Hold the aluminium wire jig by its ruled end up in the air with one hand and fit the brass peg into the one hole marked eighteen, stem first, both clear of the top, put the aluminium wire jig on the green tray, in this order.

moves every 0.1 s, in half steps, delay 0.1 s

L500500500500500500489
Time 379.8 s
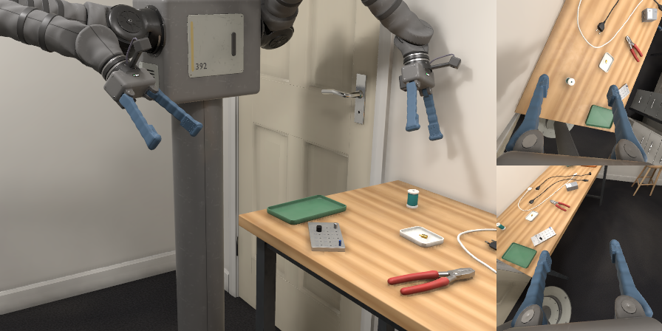C517 R467571534567564462453497412124e346509583 L608587609506588453437467430124e541474637

L500504490500506498500
L498510475501516496479
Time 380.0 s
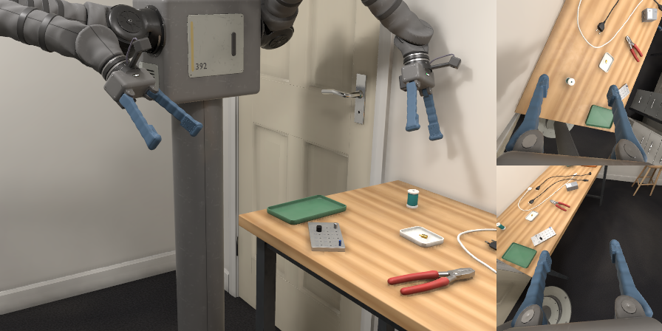C517 R467571534567564462453497412124e346509583 L608587609506588453437467430119e541475637

L497518455501528494500
L495524442501538492489
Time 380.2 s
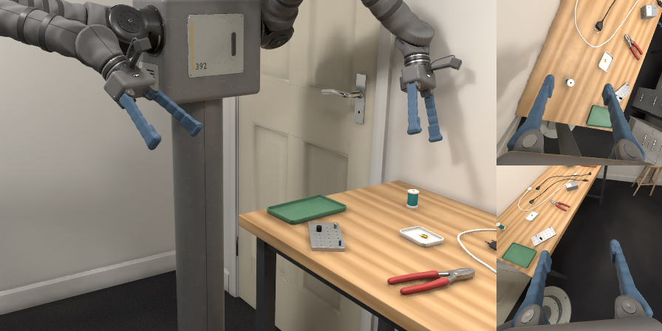C517 R467571534567564462453497412124e346509583 L608588607505588453433468433103e541475636

L494528434502544490500
L493528430502546488489
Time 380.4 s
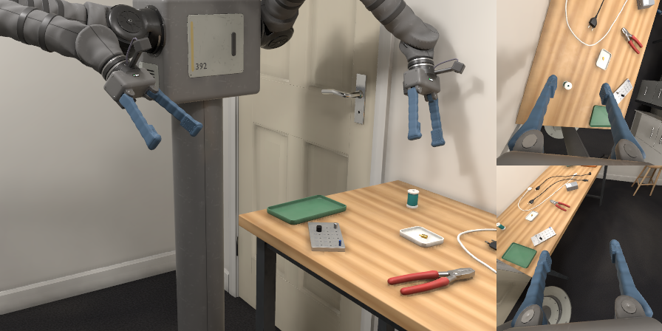C517 R467571534567564462453497412124e346509583 L607591600500588453423470443092e543479634

L493528428500548488500
L493530428500548488489
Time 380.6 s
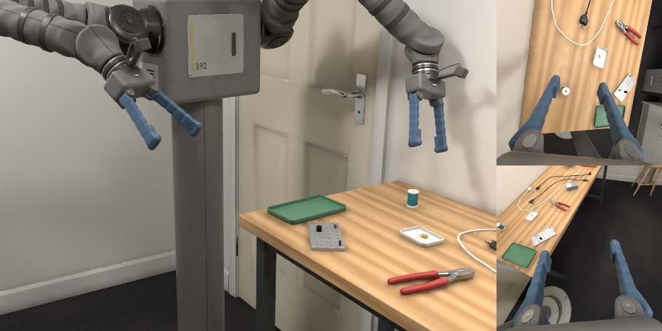C517 R467571534567564462453497412124e346509583 L606593594497589454415473454081e543483632

L495528428498548489500
L495528428496548489490
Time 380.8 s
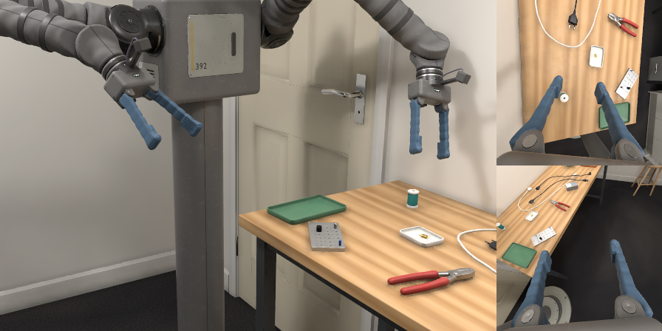C517 R467571534567564462453497412124e346509583 L606596588493589455409476467070e545487630

L495528428496548489500
L493530428494548489489
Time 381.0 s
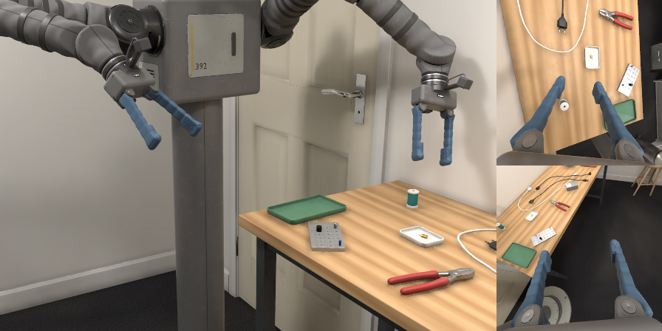C517 R467571534567564462453497412124e346509583 L606597584490589455405478477060e546489630

L493530430494548489500
L495530430492548489489e521562485
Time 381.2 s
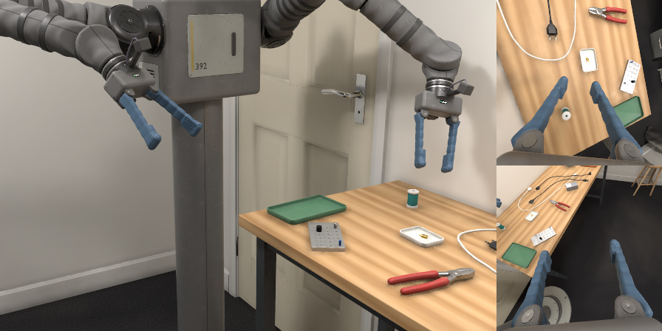C517 R467571534567564462453497412124e346509583 L605600576486588455402481495049e549496628

L495528428492548489500e517570484
L493530428492548489490e515578482
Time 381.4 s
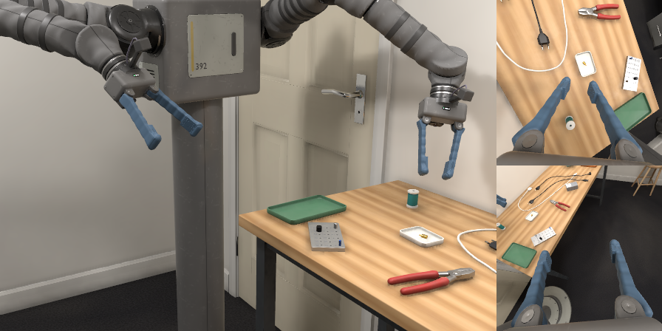C517 R467571534567564462453497412124e346509583 L605603570482588456402485509038e551501627

L491532430489546490500e516582486
L490536434489546490493e518586489
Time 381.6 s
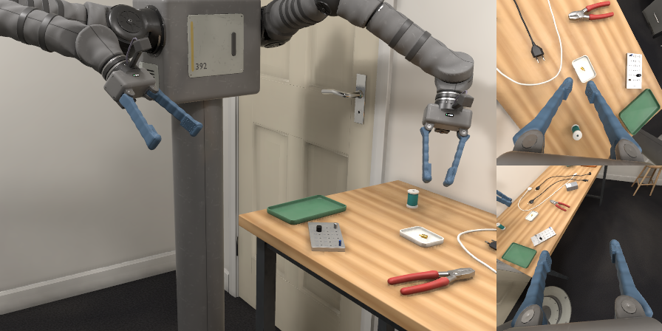C517 R467571534567564462453497412124e346509583 L604605564479588457403488523028e552508625

L488542437487546490500e519592493
L483548443487548490500e521594497
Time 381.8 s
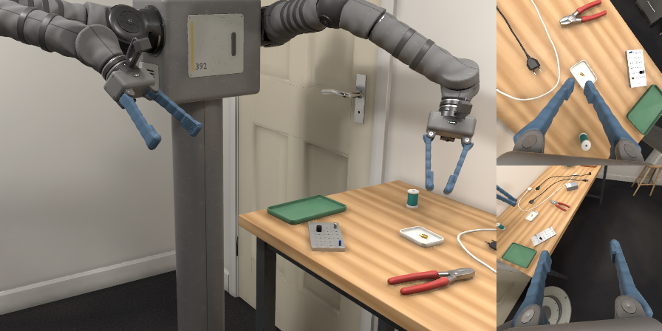C517 R467571534567564462453497412124e346509583 L603609559475587457407491536021e554516625

L477554452487546490500e520590503
L473556465487544492500e517582507
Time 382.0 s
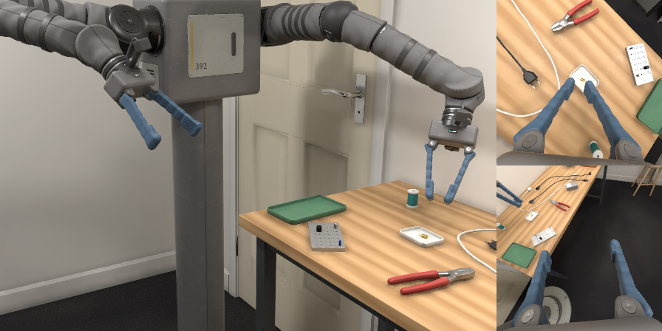C517 R467571534567564462453497412124e346509583 L601613555472586458413495549021e556524625

L473554476487536494500e513570506
L476550484491526494500
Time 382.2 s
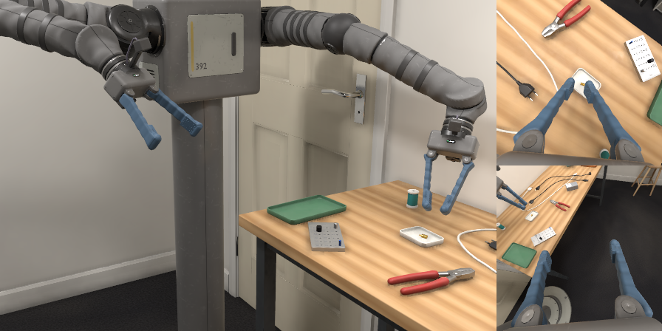C517 R467571534567564462453497412124e346509583 L599618552469586459419499559021e557530625

L483536489494516497500
L491520493
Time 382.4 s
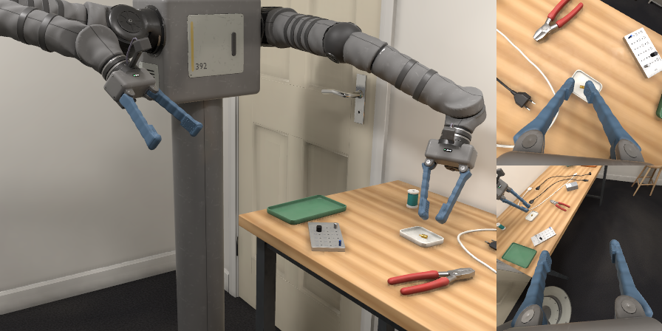C517 R467571534567564462453497412124e346509583 L597621551467585459423501564021e558534626

L498508498498502500500
hold
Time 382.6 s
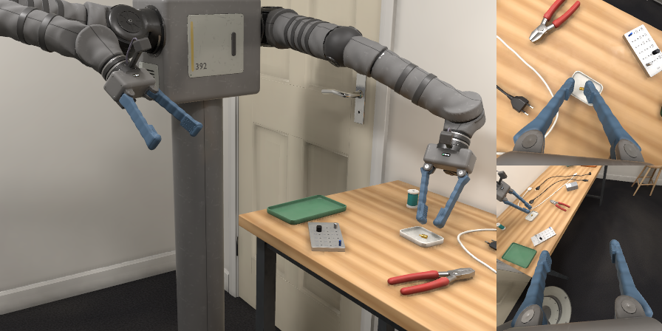C517 R467571534567564462453497412124e346509583 L597622551467585459424501565021e558536626

L500500500
hold
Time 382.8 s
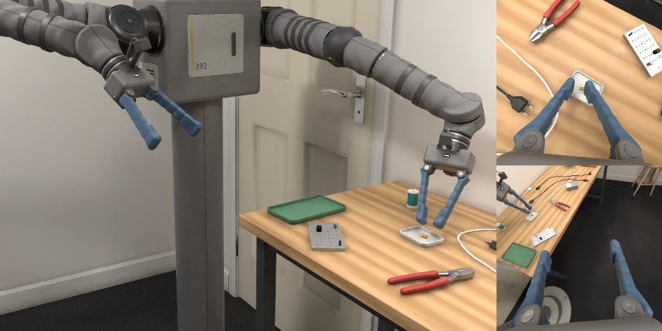C517 R467571534567564462453497412124e346509583 L597622551467585459424501564021e558535626

hold
hold
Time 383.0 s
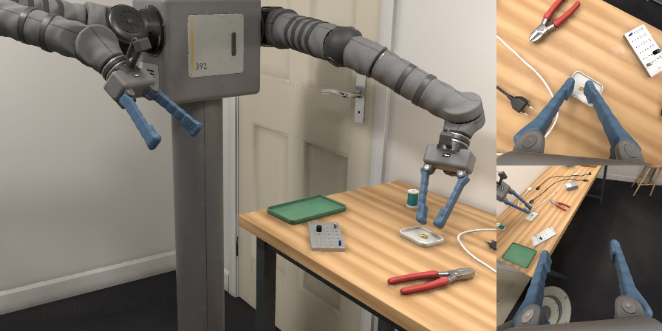C517 R467571534567564462453497412124e346509583 L597622551467585459423501564021e558535626

hold
Le486516496
Le481528493
Le477536492
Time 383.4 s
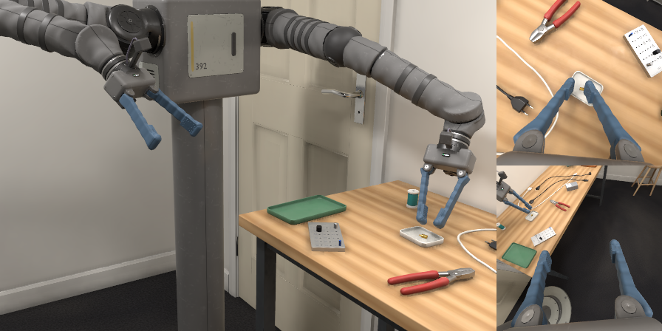C517 R467571534567564462453497412124e346509583 L597622551467585459423501564021e557537625

Le481536495
Le482536497
